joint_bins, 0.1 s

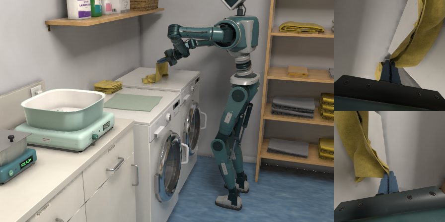R joints 60 33 -78 107 2 -68 -21, 592 -85 196, 91 10 -40, 37 19 91, 2. L joints 95 24 -126 110 13 -80 40, 565 116 171, 92 11 -39, -36 -19 -91, 3. Torso joints 479. Base. Camera -646 2468 703, 42 -85 -32, -90 -44 0

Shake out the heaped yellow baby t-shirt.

127 129 128 129 128 127 129 0 128 128 128 129 129 126 128 0 128 128 128 128
